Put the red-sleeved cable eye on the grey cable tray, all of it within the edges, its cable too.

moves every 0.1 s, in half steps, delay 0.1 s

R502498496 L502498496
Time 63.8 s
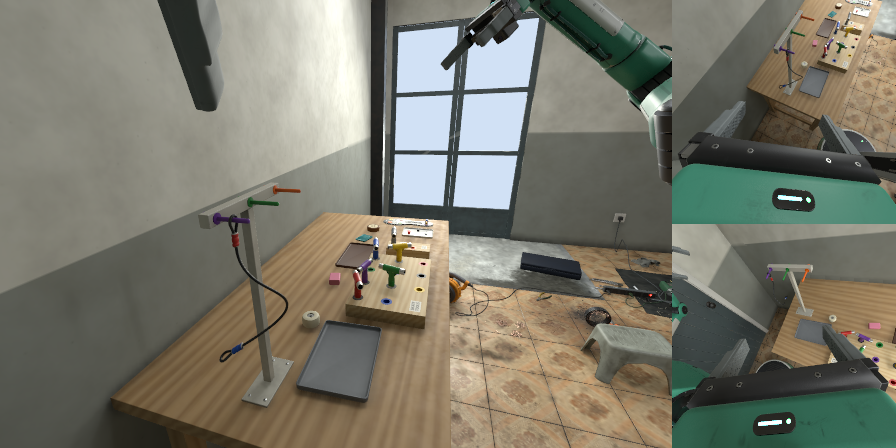C519 R566476423430565471480521596110e681494427 L472493290485568572598520502110e496533201

R497502492
R489508487502502500493
R472518476502506500500
R454528465504508502494
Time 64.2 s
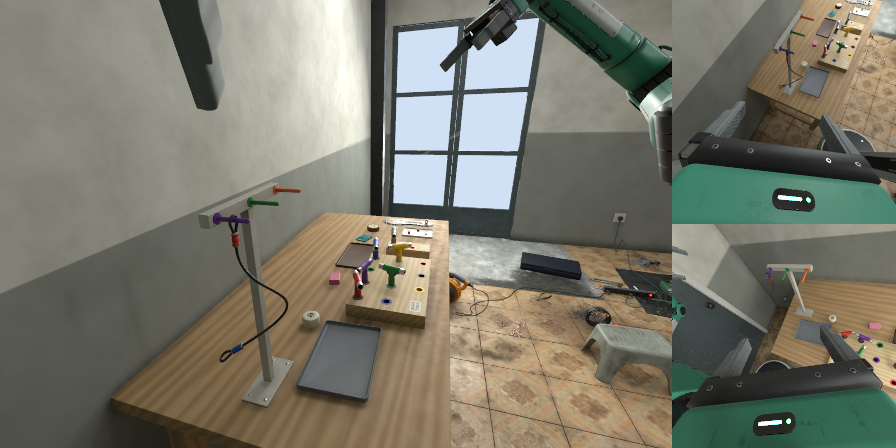C519 R563478420429565473482521596103e680494427 L472493290485568572598520502110e496533201

R439540453506510502500
R432544447506512502494
R430546445506514500500
R428548445506514502494e435502537
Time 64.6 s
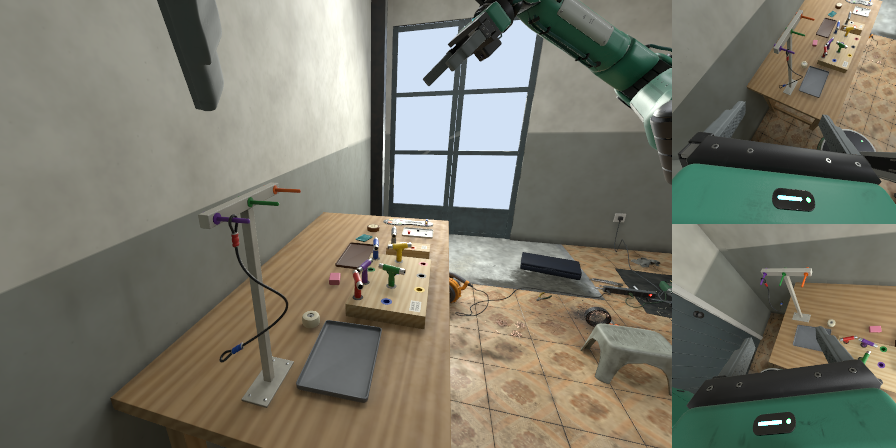C519 R549488410427566482490517598091e673491431 L472493290485568572598520502110e496533201

R439540453504512502500e435510537
R456528465504508502500e442516532
R468520474504506502500e442526530
R472518474e425548535
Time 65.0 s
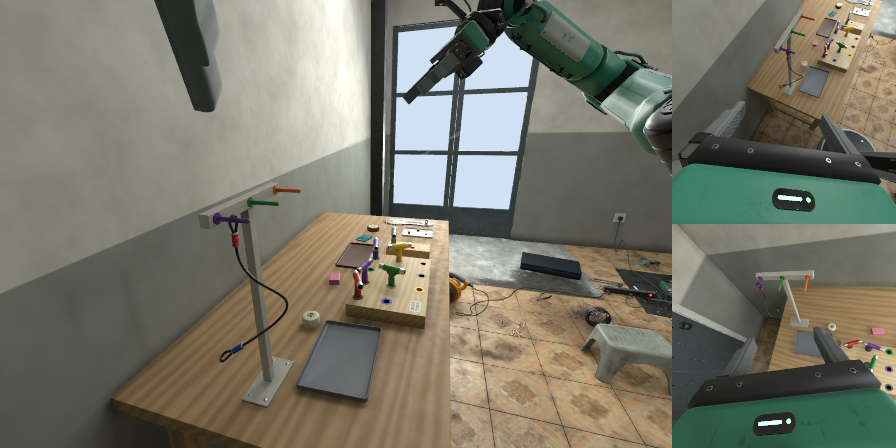C519 R537495403425565489497514599085e660494438 L472493290485568572598520502110e496533201

R472520476502504500494e390596544 L502498498
R470522478502508502500e357636542
R466524477502508502500e360624526
R464522473504508500500e383580511
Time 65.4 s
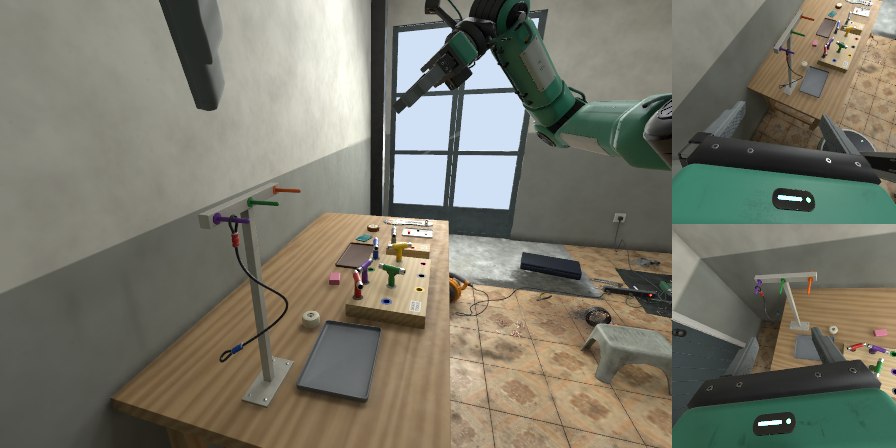C519 R530500398424565492501513599079e635517446 L471493290485568572598520502110e496533201

R466520469504508500494e402546501
R455530459504508502500e394546492 L507496492
R439540451506510502494
R428546447506514502500
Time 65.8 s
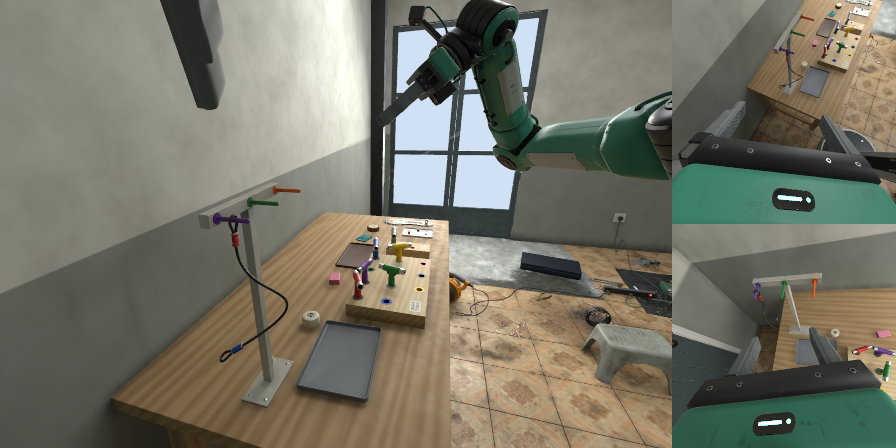C519 R519507390424565500508510599067e612527445 L472493290484568572598520502110e496533201

R426548446506514502494
R428548447506512500500
R432546447506512500494 L504498496
R432546447506514502500
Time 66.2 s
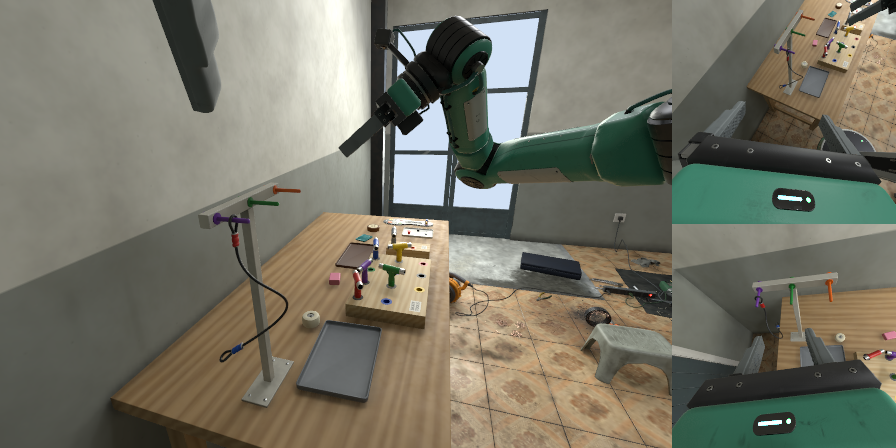C519 R503518378424564510518505598055e588535437 L471493290485568572598520502110e496533201

R430546449506514502494
R429546451504514502500
R429548451504512502495e431516453
R429550459504510502500e443508458
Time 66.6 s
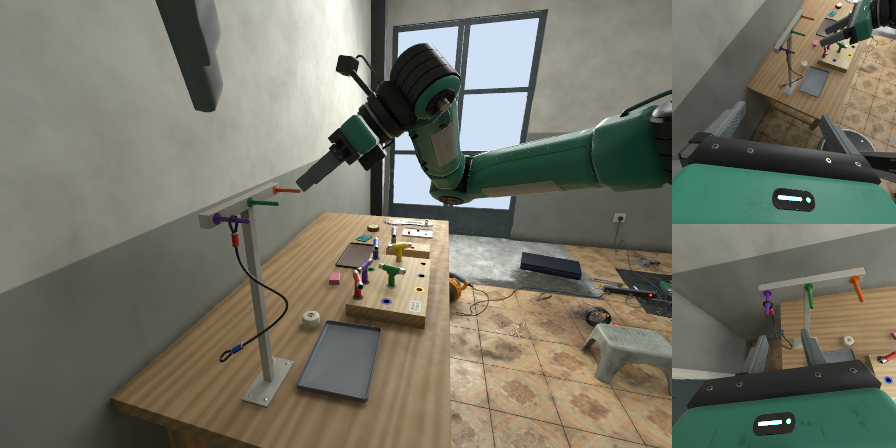C519 R487529367425563520528502596044e570540426 L471493290485568572598520502110e496533201

R432548471504508500497e458488475
R439548489502506500500e475492484
R447542508e493508491
R461532513e498512494
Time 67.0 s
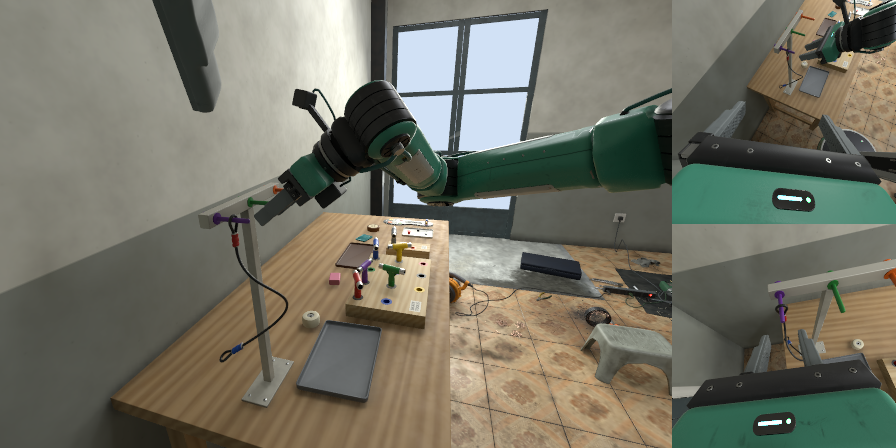C519 R473539364426562526532500595041e564540421 L472493290485568572598520502110e496533201

R477520510e502506500
R492508505e502504500
R500502504
hold
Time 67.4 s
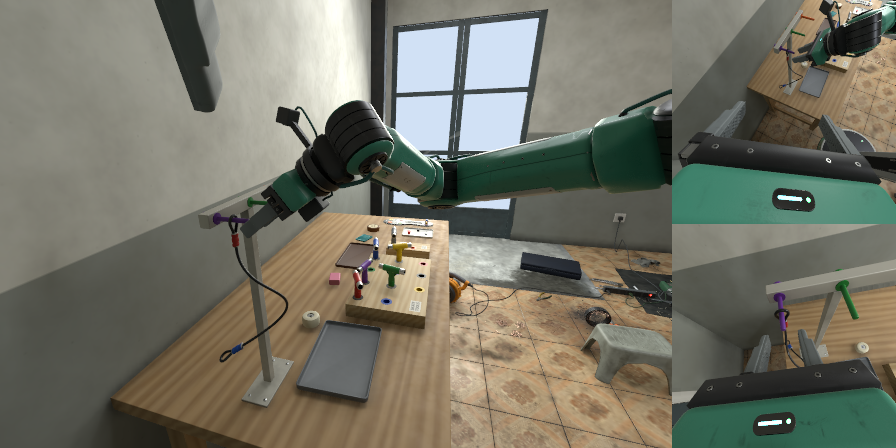C519 R469542365425562525532500595041e564541421 L472493290485568572598520502110e496533201

hold
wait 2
R504496500
R506496498
hold
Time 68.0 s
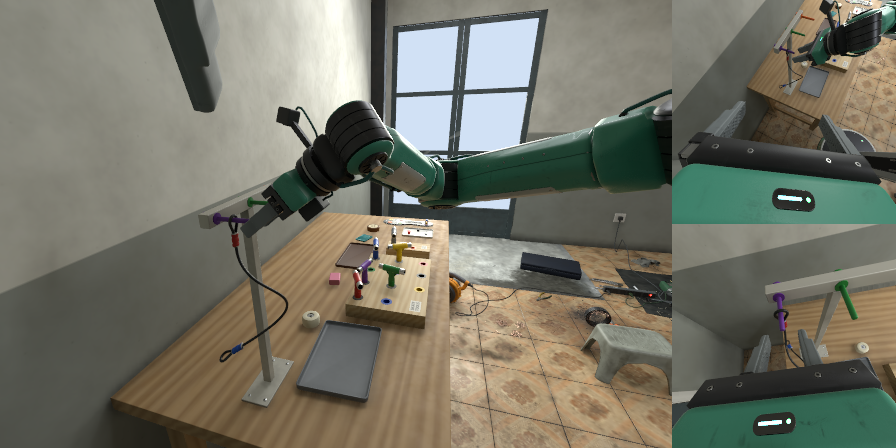C519 R469542365425562525532500595041e564541421 L472493290485568572598520502110e496533201

hold
R502498500
hold
R500498500
R498502502
R494506502500500500496
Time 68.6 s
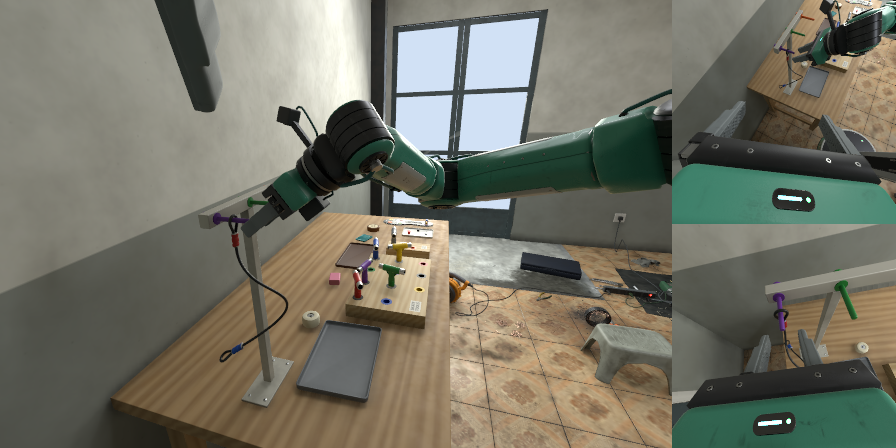C519 R469542365425562525532500595041e564541421 L472493290485568572598520502110e496533201

R488512505
R479518507
R473522508
R473522508500500502496
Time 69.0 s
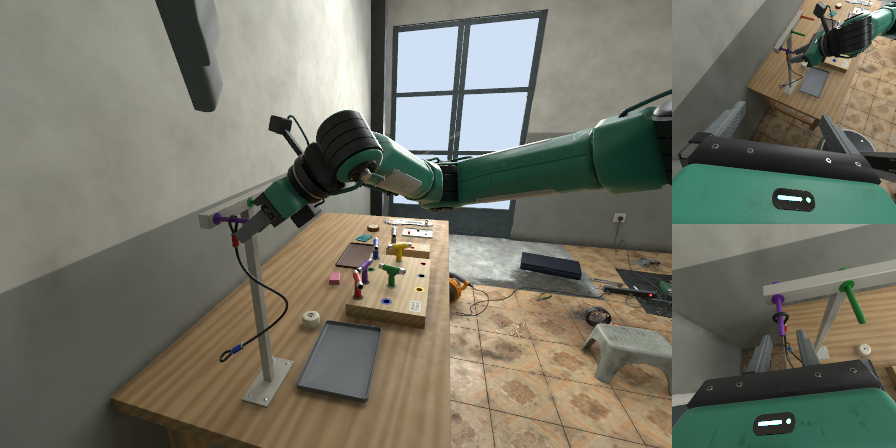C519 R464547367426562525532500595037e564542420 L472493290485568572598520502110e496533201

R475520508
R482516505
R490510501
R496504502
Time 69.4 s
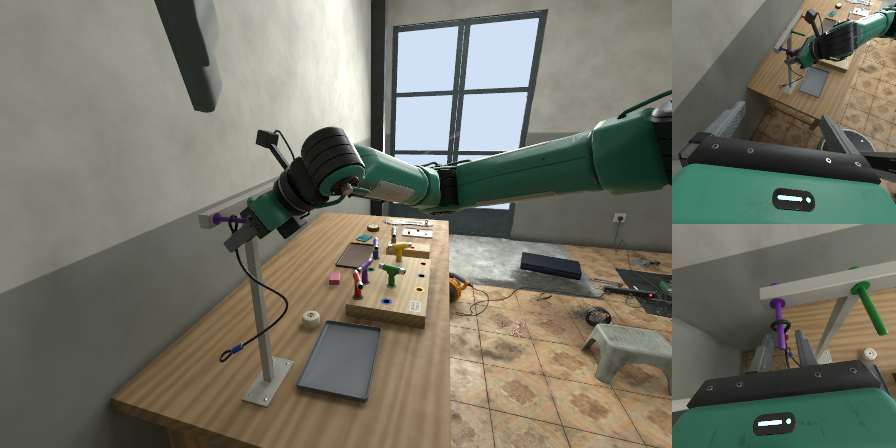C519 R460550368425562525532500595033e563544419 L472493290485568572598520502110e496533201

hold
hold
R502498498500500500467
hold
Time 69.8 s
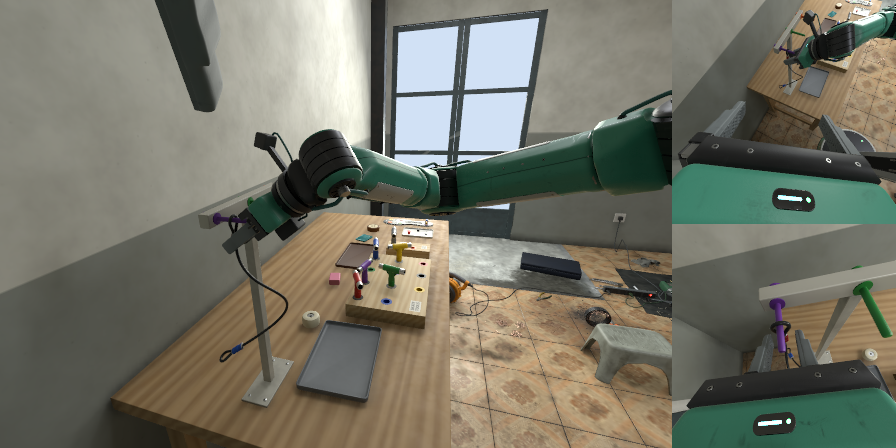C519 R459551368425562525532500595020e563544419 L472493290485568572598520502110e496533201

hold
hold
hold
hold
